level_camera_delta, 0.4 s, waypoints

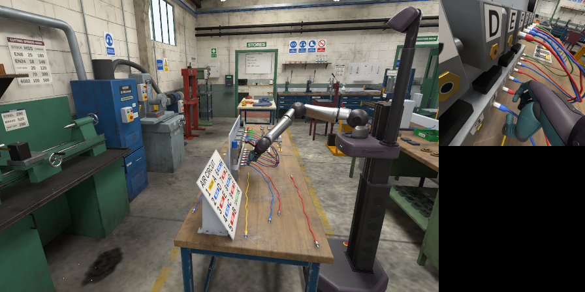R 184 627 1540, -42 90 6, 13 0 99, 15, tips 18 26 106, 17 68 108, 7 43 72, -10 41 62, -22 39 57. Base. Camera 709, -1 31 95, 100 2 0

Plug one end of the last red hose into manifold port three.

R618488468499556499499t500501500i500500500m500500502r500500504l501500503 B500500500
